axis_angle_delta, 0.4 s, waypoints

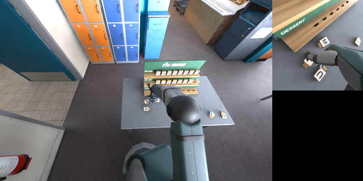R 193 548 46, -59 13 -80, 78 -18 -60, 0, tips 66 52 107, 21 42 64, 5 41 112. Base. Head 70 58. Camera -36 238 828, 18 50 -84, 94 -34 0

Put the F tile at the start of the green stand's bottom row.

position: -0.8 0.4 -2.9; rotation: -0.09 0.01 1.00 0.9; gripper: 0.0; thumb: 0.0 0.0 0.0; index: 0.0 0.0 0.0; middle: 0.0 0.0 0.0
base: 0.0 0.0 0.0
head: -0.1 0.0
